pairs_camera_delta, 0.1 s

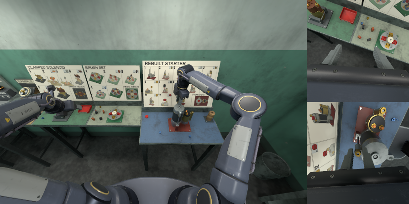R 171 -3 756, 0 70 71, 28 68 -67, 21. L -471 43 650, -14 18 97, 97 -18 18, 76. Base. Head 0 45. Camera 750, 0 -71 -71

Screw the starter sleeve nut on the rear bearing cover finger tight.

R: position x=+0 y=+0 z=+0 rotation rx=-0.1 ry=-20.1 rz=-20.2 | L: position x=+0 y=+0 z=+0 | base forward=+0 left=+0 turn_left=+0.0
